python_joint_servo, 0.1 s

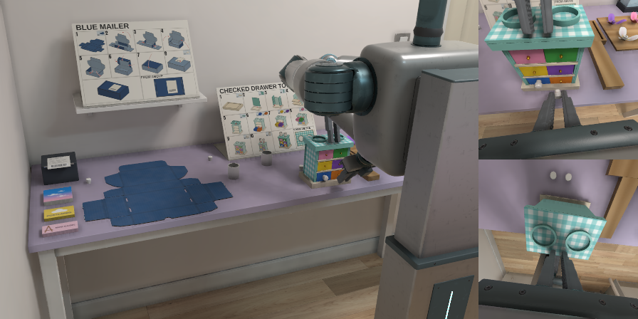R joints 79 20 -85 100 -78 97 80, 480 -36 177, -37 0 -93, 0 -100 0, 14. L joints 84 -13 -133 125 -143 98 -22, 426 -57 47, 68 0 -73, 7 -99 7, 16. Torso joints 764. Base. Camera -884 783 762, 87 -30 -39, -32 -95 1
right.servo_j([1.381, 0.358, -1.479, 1.742, -1.364, 1.693, 1.404])
right.gripper.move(0.014)
left.servo_j([1.470, -0.227, -2.317, 2.176, -2.493, 1.717, -0.381])
left.gripper.move(0.016)
torso.move(0.764)
base.move(0.000, 0.000, 0.000)

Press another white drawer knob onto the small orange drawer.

right.servo_j([1.363, 0.360, -1.491, 1.740, -1.384, 1.680, 1.394])
left.servo_j([1.458, -0.249, -2.338, 2.113, -2.516, 1.709, -0.490])
left.gripper.move(0.000)
torso.move(0.763)
